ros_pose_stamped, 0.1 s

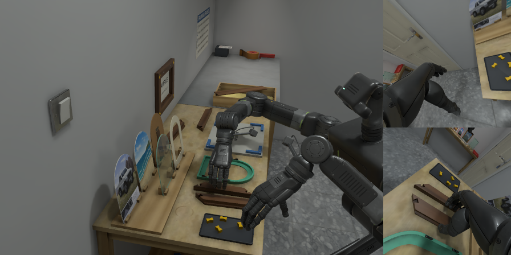R 531 -173 52, 0 0 -100, 46 89 0, 53, tips 15 13 124, 21 81 125, 4 81 125, -12 82 122, -28 84 109. L 564 201 192, 0 0 -100, -100 0 0, 96, tips 15 12 123, 21 -106 124, 4 -106 125, -13 -107 122, -28 -104 102. Base. Camera 968 862 804, -26 -86 -43, -96 27 3
right_pose: {position: {x: 0.5306, y: -0.1725, z: 0.0516}, orientation: {x: 0.235, y: 0.972, z: 0.000, w: 0.000}}
right_gripper: {position: 0.0530}
right_thumb: {thumb_x: 0.0150, thumb_y: 0.0132, thumb_z: 0.1243}
right_index: {index_x: 0.0209, index_y: 0.0814, index_z: 0.1251}
right_middle: {middle_x: 0.0041, middle_y: 0.0810, middle_z: 0.1254}
right_ring: {ring_x: -0.0124, ring_y: 0.0823, ring_z: 0.1217}
right_little: {little_x: -0.0276, little_y: 0.0838, little_z: 0.1092}
left_pose: {position: {x: 0.5637, y: 0.2013, z: 0.1925}, orientation: {x: 0.707, y: -0.707, z: -0.001, w: 0.000}}
left_gripper: {position: 0.0960}
left_thumb: {thumb_x: 0.0151, thumb_y: 0.0120, thumb_z: 0.1231}
left_index: {index_x: 0.0211, index_y: -0.1056, index_z: 0.1242}
left_middle: {middle_x: 0.0040, middle_y: -0.1062, middle_z: 0.1253}
left_ring: {ring_x: -0.0125, ring_y: -0.1069, ring_z: 0.1215}
left_little: {little_x: -0.0281, little_y: -0.1044, little_z: 0.1022}
base: {forward: 0.0000, left: 0.0000, turn_left: 0.000}

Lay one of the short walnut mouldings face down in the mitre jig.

right_pose: {position: {x: 0.5314, y: -0.1730, z: 0.0452}, orientation: {x: 0.235, y: 0.972, z: 0.000, w: 0.001}}
right_gripper: {position: 0.0543}
right_thumb: {thumb_x: 0.0151, thumb_y: 0.0120, thumb_z: 0.1243}
right_index: {index_x: 0.0209, index_y: 0.0816, index_z: 0.1250}
right_middle: {middle_x: 0.0041, middle_y: 0.0807, middle_z: 0.1253}
right_ring: {ring_x: -0.0125, ring_y: 0.0823, ring_z: 0.1217}
right_little: {little_x: -0.0277, little_y: 0.0835, little_z: 0.1090}
left_pose: {position: {x: 0.5639, y: 0.2011, z: 0.1927}, orientation: {x: 0.707, y: -0.707, z: -0.002, w: 0.000}}
base: {forward: -0.0001, left: 0.0000, turn_left: 0.000}
